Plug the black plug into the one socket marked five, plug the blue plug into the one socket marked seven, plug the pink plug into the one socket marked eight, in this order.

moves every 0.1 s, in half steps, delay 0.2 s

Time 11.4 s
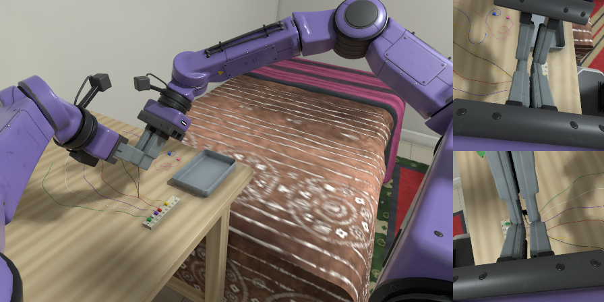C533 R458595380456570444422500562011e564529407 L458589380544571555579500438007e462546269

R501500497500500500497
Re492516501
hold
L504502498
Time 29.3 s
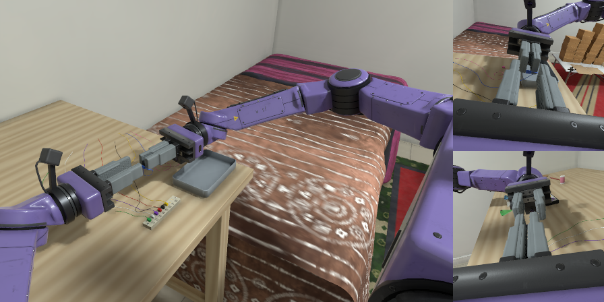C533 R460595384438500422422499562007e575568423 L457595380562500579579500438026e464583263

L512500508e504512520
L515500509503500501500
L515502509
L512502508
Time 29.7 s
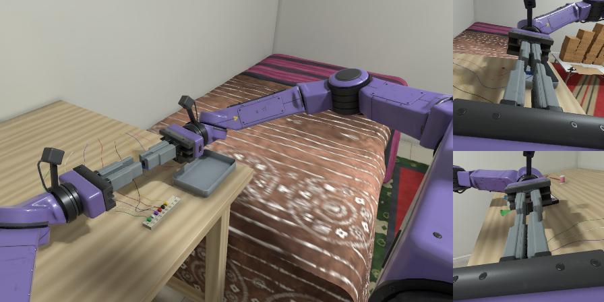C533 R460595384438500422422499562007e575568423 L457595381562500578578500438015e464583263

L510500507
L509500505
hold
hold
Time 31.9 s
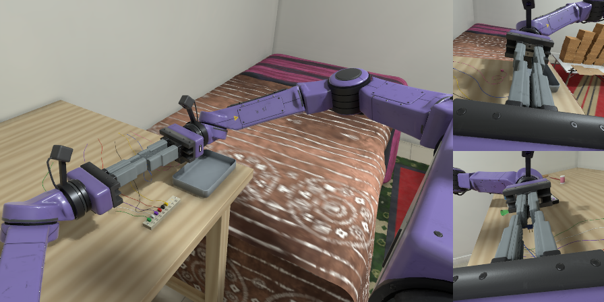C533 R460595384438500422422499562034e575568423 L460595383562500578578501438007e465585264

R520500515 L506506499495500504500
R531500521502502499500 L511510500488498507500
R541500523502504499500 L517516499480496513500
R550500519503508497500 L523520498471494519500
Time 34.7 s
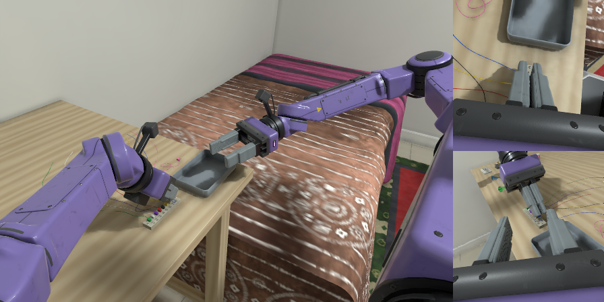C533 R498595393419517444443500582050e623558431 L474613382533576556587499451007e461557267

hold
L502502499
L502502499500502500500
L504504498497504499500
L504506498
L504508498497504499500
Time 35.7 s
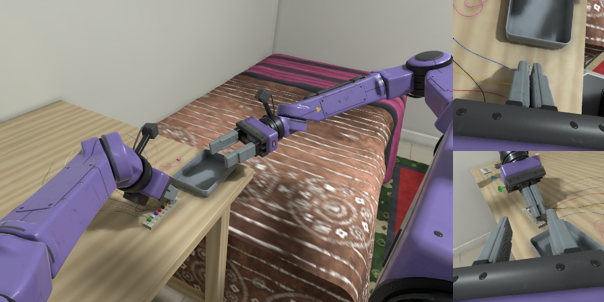C533 R498596393419517444443500582050e623558431 L474614382534577554586498449007e461557269

L502510499
L502512499
L502512499
hold
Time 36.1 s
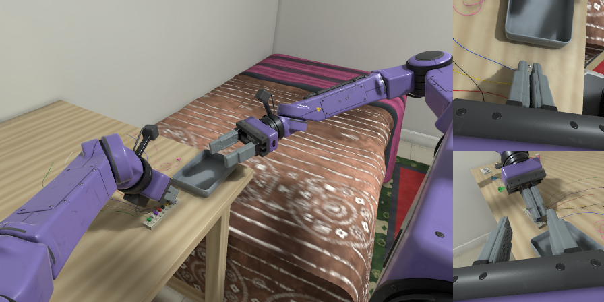C533 R498595393419517444443500582050e623557431 L474615382535577554586498449007e461558269

hold
hold
R496504506503498497480 L502504499
R488506512506496493500 L502500499
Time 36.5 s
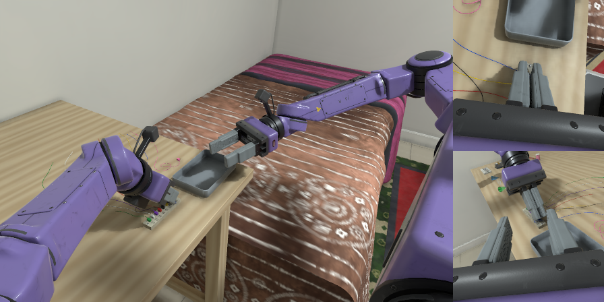C533 R498595393419517444443500582050e623557431 L474616382535576554586498449007e461558269

R474512525511492486500
R463516536518490481500 L502500499500500500510
R450520550524486474500e407440497 L502500499500500500508
R443522560530484469500e389438490
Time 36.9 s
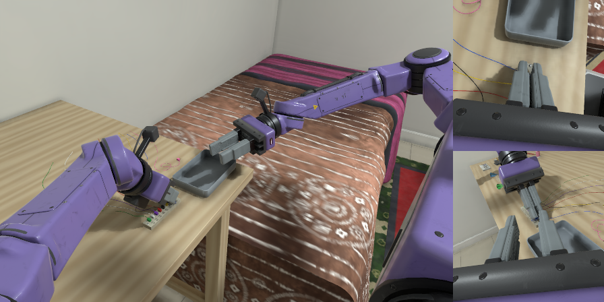C533 R496596395421521443441500581030e620555431 L474616382535577554586497449007e461558269

R438522567533482466500 L501498497
R436522568533482466500 L501492497
R436522568533482466500 L501484497502500499500
R438522567533482466500 L499476498504500498511
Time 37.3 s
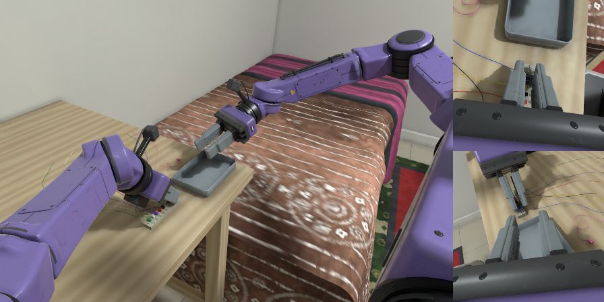C533 R489599403429538440435498576030e605546431 L474616382535577554586497449015e461558269

R443524564532484468500 L494470496510500493500
R450528555529486472500 L487468495517502490500
R461536541523488479500 L480468494524504485500
R473540527517492484500 L473468492530504480500
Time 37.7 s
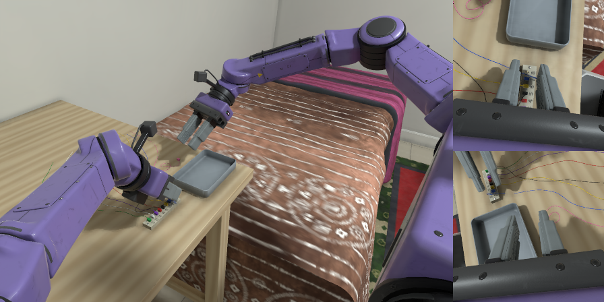C533 R477603416448563443426499567030e584540424 L473612382536575555586497449026e461557268

R485542515 L470466491536506478500
R497538508505498496500 L467466490538506477500
R501526502 L465468489540506476500
R504516498 L465468489539506474500
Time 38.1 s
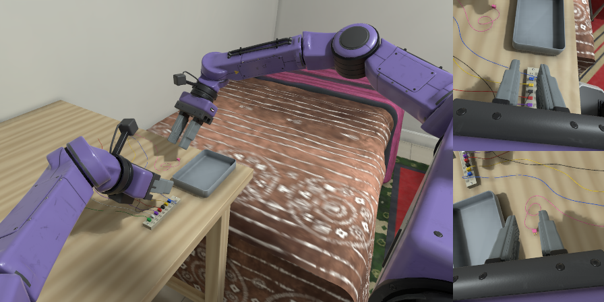C533 R471609422458574448422501563030e570544419 L469607381544562565584497446026e461563262

L464468488541506473500
L464466488541506473500
L464466488541506475500
L464466488540504476500
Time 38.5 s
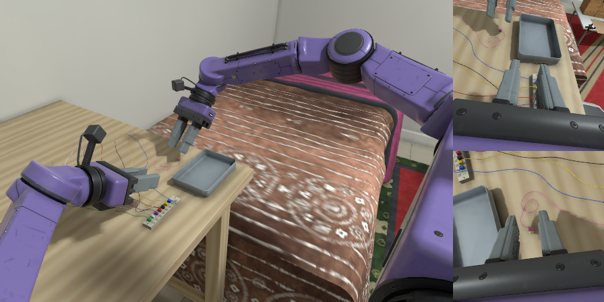C533 R471612423459575448422500562030e569546418 L463601380554540574582497442026e462572258

L468468486538504477500
L470472487532504479500
L478478490526504484500
L486484493518502487500
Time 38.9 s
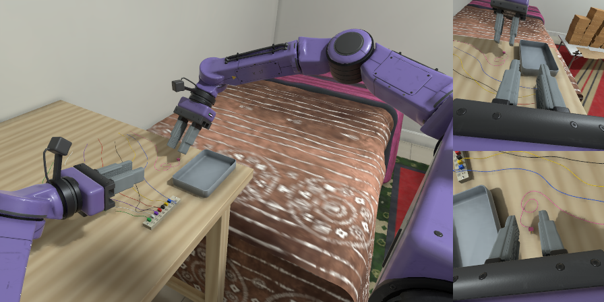C533 R471612423459575448422500563030e569546418 L457596378560515579580499440026e463579259

hold
hold
hold
hold
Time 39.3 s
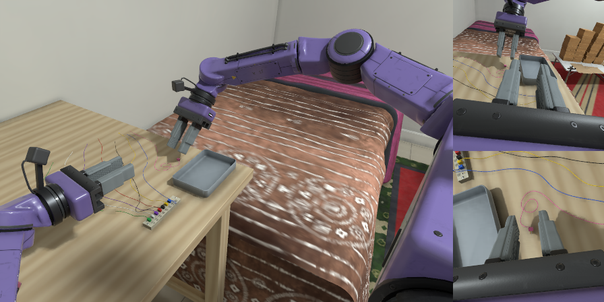C533 R471612423459575448422500563030e569546418 L453593377562501579579500438026e464582261

hold
hold
R505502496
hold
hold
R505500498
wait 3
R503506497499500503495
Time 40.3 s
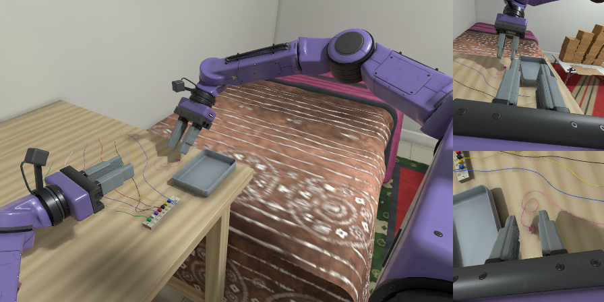C533 R471612423459575448422500563030e569546418 L453592377562500579579500438026e464583261

R504512498495500504500
R505520498491498509500
R505526498489498509495
R504526498489498509500
R504524498492500506496
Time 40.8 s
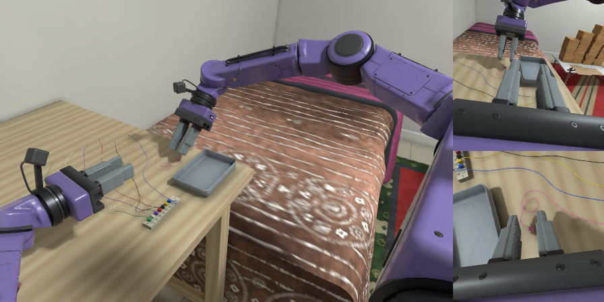C533 R471614423458573446422500562025e569548419 L453592377562500579579500438026e464583261

R504518498 L501500497
hold
R505506496
hold
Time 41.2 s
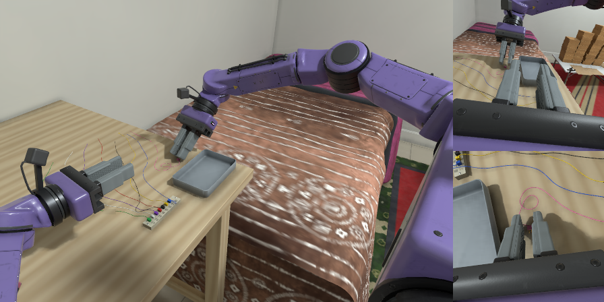C533 R471617423455569443421500562016e569552420 L453592377562500579579500438026e464582261

hold
hold
R505500498500500500495
hold
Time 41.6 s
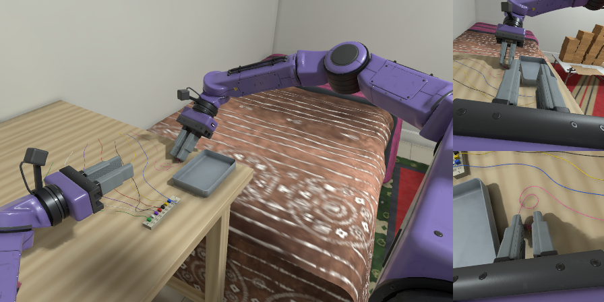C533 R471618423455568442421500562016e569553420 L453592377562500579579500438026e464582261

R504500498500500500497
hold
R503502497501500502497
hold
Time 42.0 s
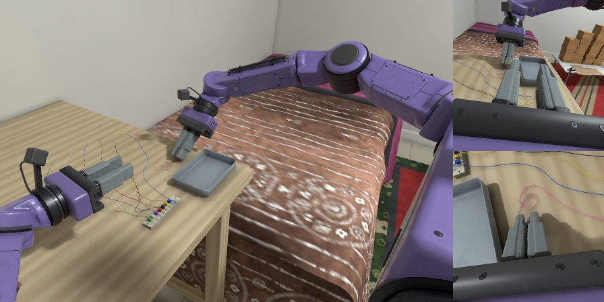C533 R471618423455568442421501562007e570553420 L453592377562500579579500438026e464582261

hold
hold
R505492498
R505482496
R505466496
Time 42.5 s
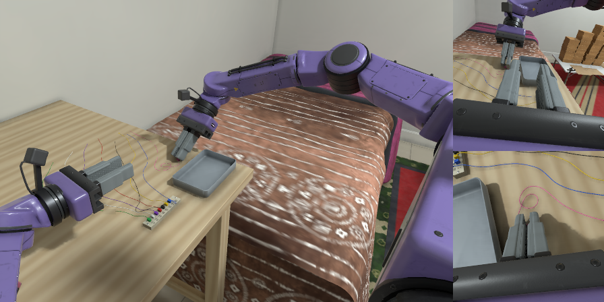C533 R471618423454568442421500562007e570553420 L453592377562500579579500438026e464582261

R504454494498500501500
R500442485495500504500
R496442471488498507500
R491448454480498515500
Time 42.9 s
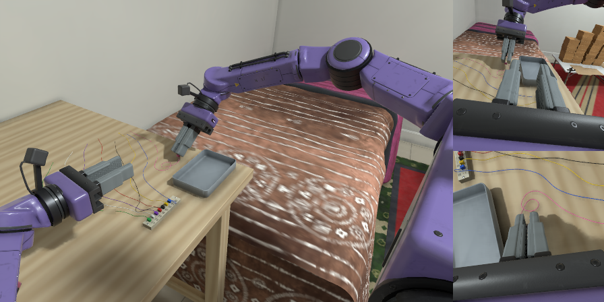C533 R471614423454568442422500562007e571550420 L453592377562500579579500438026e464582261

R488458438474500520500
R483466427467500525500e512532512
R481472417463500530500 L504502500
R482474414461500530500 L508504503
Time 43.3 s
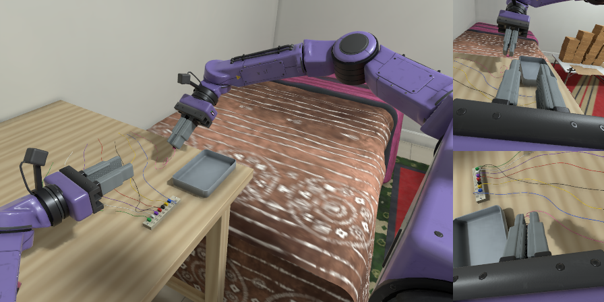C533 R469605417450559437421500561007e573548421 L453592377562500579579500438026e464582261

R482476414459500531500 L513508510
R482474414459500531500 L518510516
R482476416459500531500 L520510522
R483478422463502530500 L521510523501500502500
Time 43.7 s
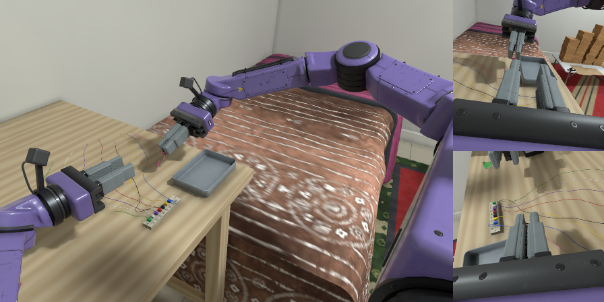C533 R466601403443536427421500561007e576554424 L454593378562500579579500438026e464583261

R487480431467502525500 L520508522
R490484448476502519500 L515506515
R495488463482500514500 L510504509
R497494479 L506502504500500500500
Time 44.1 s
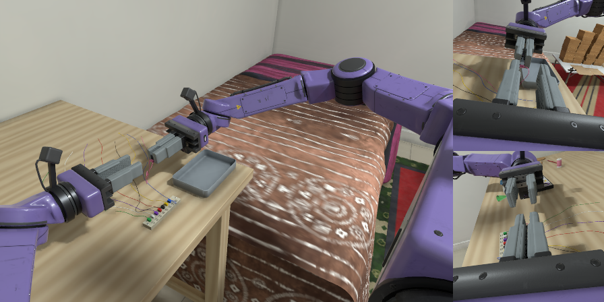C533 R462597391439510422421500562007e576563424 L457594381562500579579500438026e465584264

hold
hold
hold
hold
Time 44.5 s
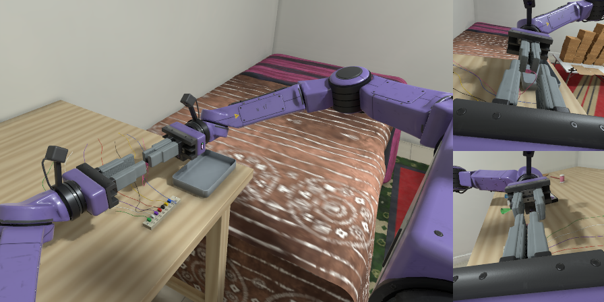C533 R461595386438500421421500562007e576567424 L458595383562500579579500438026e465584265

hold
L504500498500500500489
L506500499
L509500505
L511500506
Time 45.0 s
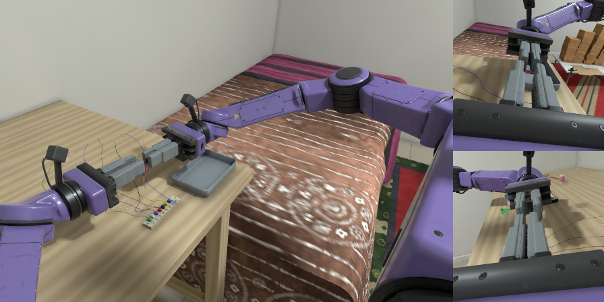C533 R461595386438500421421500562007e576567424 L458595383562500579579500438015e465584265

L513500510
L513500510
L512500508503500501500
L510500507
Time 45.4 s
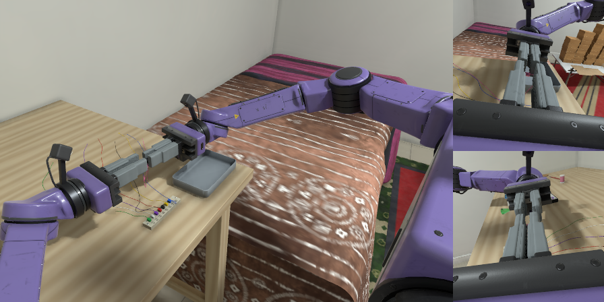C533 R461595386438500421421500562007e576567424 L459595384562500579579500438015e465584265

hold
L505500502500500500500
hold
L504500500500500500485
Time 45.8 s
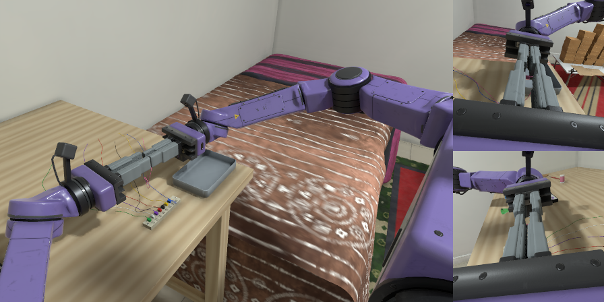C533 R461595386438500421421500562007e576567424 L461595385562500579579501438015e465585266

hold
hold
R503500497
hold
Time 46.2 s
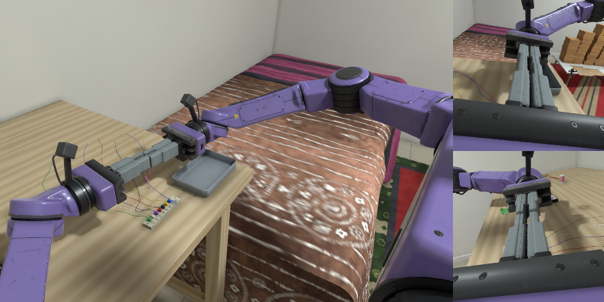C533 R461595386438500421421500562007e576567424 L461595386562500578578501438007e465585266

hold
R503500497500500500513
hold
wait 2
R504500500500500500530
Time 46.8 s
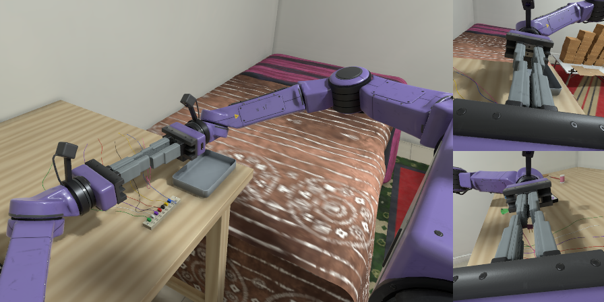C533 R461595386438500421421500562020e576567424 L461595386562500579579501438007e465585266

R508500503
R513500510 L504502498498500501500
R521502517 L506504499495498502500
R531502521500502500500 L513510499488496507500
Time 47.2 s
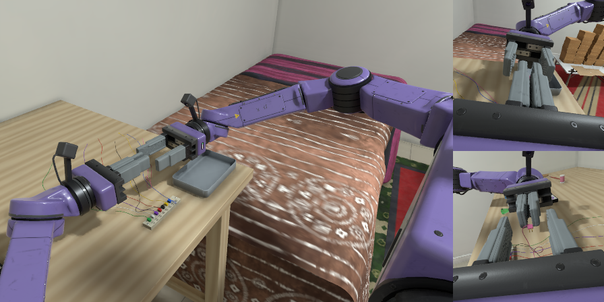C533 R461595386438500421421500562050e576567424 L461595386562500579579501438007e465585266

R541500523502506499500 L517516499480496513500
R551500521503508497500 L523522498473494518500
R557500516505512496500 L528526499467494524500
R562500512507512495500 L530528498463492525500
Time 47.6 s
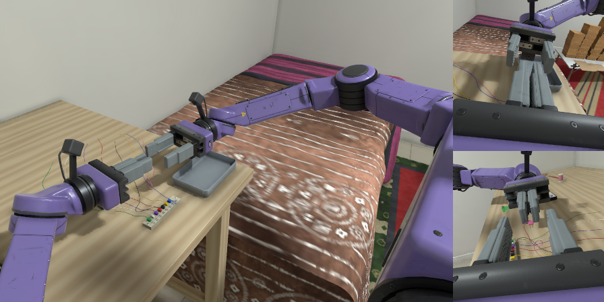C533 R466595390437501423423500563050e580566426 L462596386560508579580500439007e464583265

R565502508506514493500 L531530495459492527500e486436498
R564500507506514493500 L531530495459490527500
R566500506506516493500 L531530495458490528500
R567500508506516493500 L531532495458492528500
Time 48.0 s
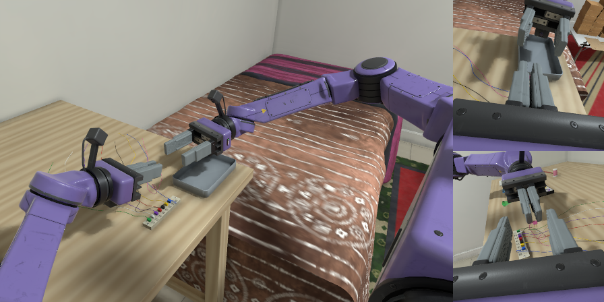C533 R476595392431505428428500569050e592563430 L467601386554532577582499443007e462576262

R567500508506514493500 L528530494458492528500
R565502508506514493500e571492503 L528530494461492526500
R564500507507514495500 L524530494465492524500
R562502507506514493500 L521530493471492519500
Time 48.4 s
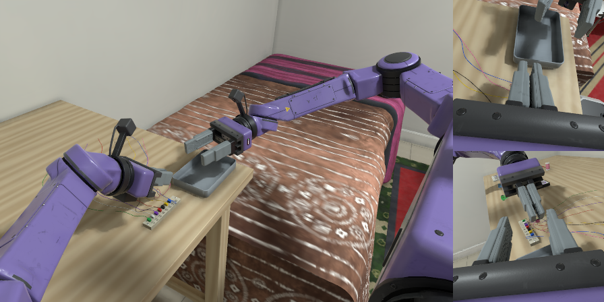C533 R486595394425510434434501575050e606559432 L472606385544557569585499447007e461564263

R558500507507514495500 L515528494478494514500
R548500505505510496500 L511526495484496509500
R536502502505508496500 L505522498
R522502501 L504516498
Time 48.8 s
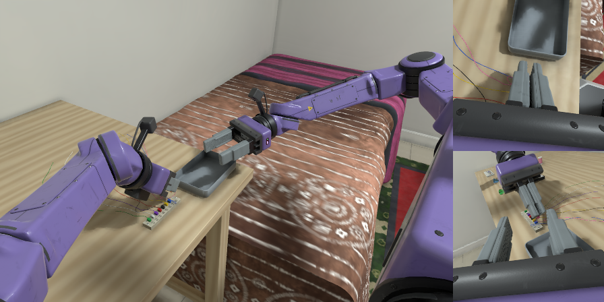C533 R496595395420515441441500581050e619558432 L475610385534572561587500451007e461556267

L502512499
hold
hold
hold
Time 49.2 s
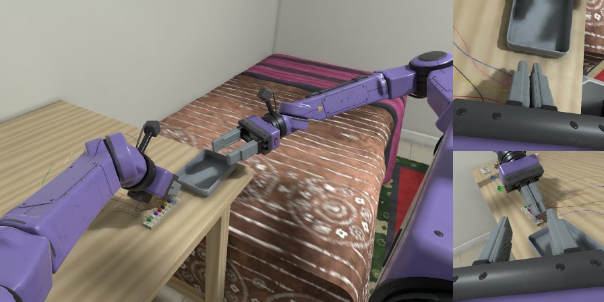C533 R500595396419517444443500582050e624558431 L475613385533574559587500451007e461555269

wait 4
R502502499
hold
hold
L503502497
hold
L503504497
L504506498
L504508498
L504508498
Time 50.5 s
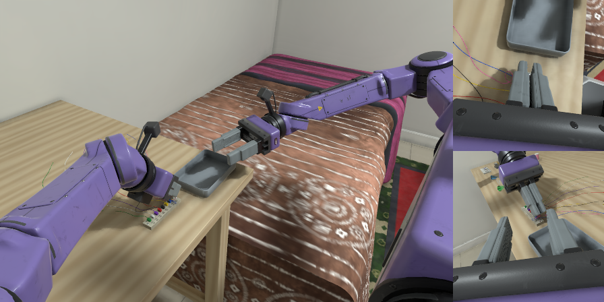C533 R500595396419517444443500582050e624558431 L475613385533574559587500451007e461555269

L504508498
L503508497
L503508497
L501508497
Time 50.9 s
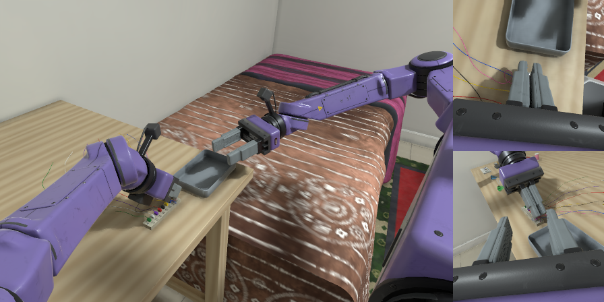C533 R500595396419517444443500582050e624558431 L475614385533574559587500451007e461556269

L502510499
L502510499
hold
L501508497
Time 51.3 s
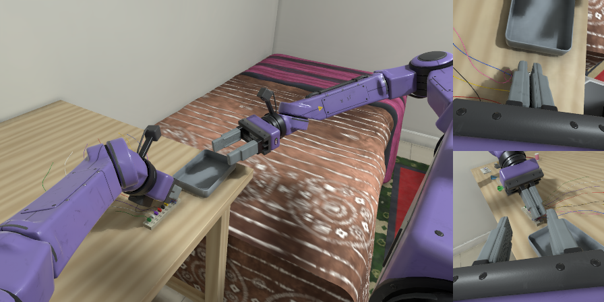C533 R500595396419517444443500582050e624558431 L475615385533573559587500451007e461556269

hold
hold
R503498501 L501504497
R505496502 L501500497
R510490507
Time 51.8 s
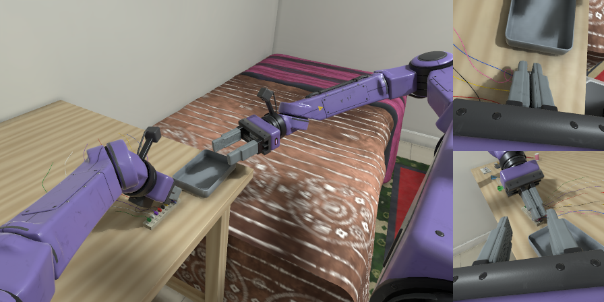C533 R500595396419517444443500582050e624558431 L475616385533573559587500451007e461557269

R515486509 L501500497499500503510
R520480511 L503500497501500502508
R523476512 L504498498
R526474515 L504496498500500500500
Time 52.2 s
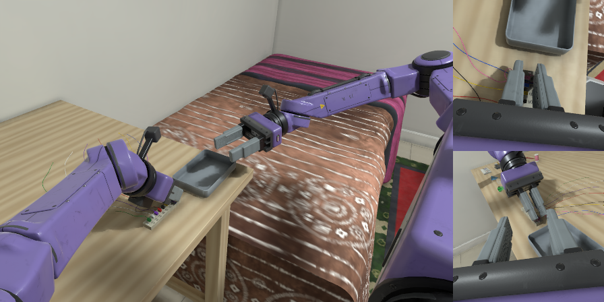C533 R501594397419517444443500582050e626557430 L475616384533574559587500451015e461556269

R526474515 L502490499
R524474515 L501480497
R523478512 L500468496500500500535
R517482510 L498452490
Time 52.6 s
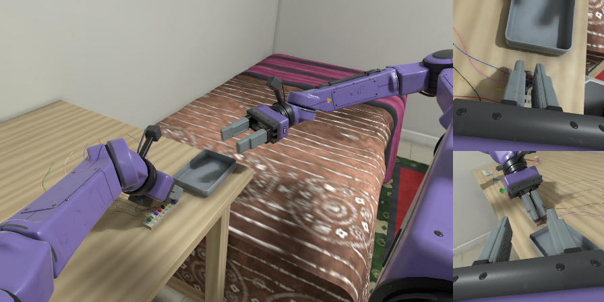C533 R505589400419517444443500582050e631556429 L475615384533574559587500451015e461556269

R513488505 L495436483
L491422475
L487414471
L487416471
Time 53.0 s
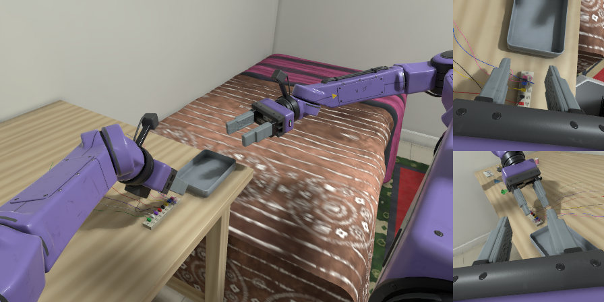C533 R507586401419517444443500582050e634556428 L474607383533574559587500451050e461553267

L488424473
L491440480
L494458485
L498478490
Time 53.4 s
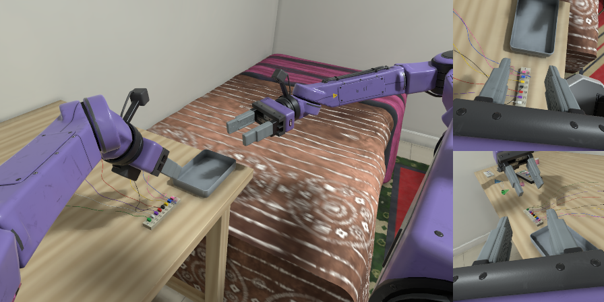C533 R507586401419517444443500582050e635556428 L472593378533574559587500451050e462548261

hold
hold
hold
hold
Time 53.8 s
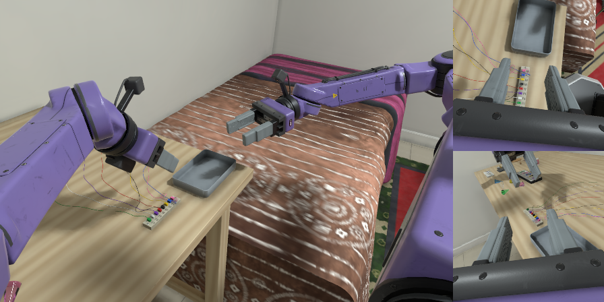C533 R507586401419517444443500582050e635556428 L471589377533574559587500451050e462546260

hold
hold
hold
hold
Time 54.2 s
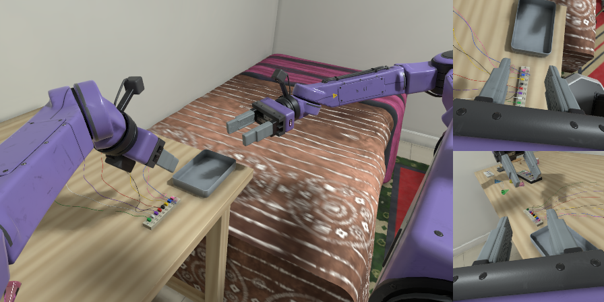C533 R507586401419517444443500582050e635556428 L471589377533574559587500451050e462546260

hold
hold
hold
hold
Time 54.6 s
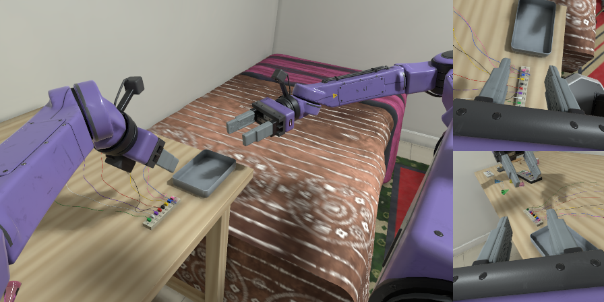C533 R507586401419517444443500582050e635556428 L471589377533574559587500451050e462546260

done
